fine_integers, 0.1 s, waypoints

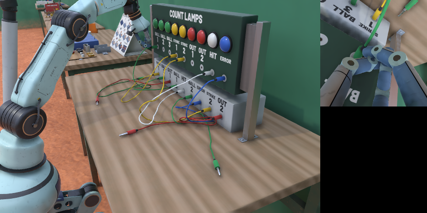R 588 294 189, 39 -3 -92, -4 100 -5, 18, tips 0 13 135, 4 -13 141, 23 9 132. Base. Camera 112 -924 473, 35 83 -43, 91 -41 -3
58811,29434,18856,-677,27391,-556,1832,0,1306,13476,390,-1265,14140,2336,940,13223,0,0,0

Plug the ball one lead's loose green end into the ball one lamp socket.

60474,28252,19056,-817,27183,-693,5530,0,2499,12202,-3618,-2081,9767,3429,-1970,10512,17,-33,-3
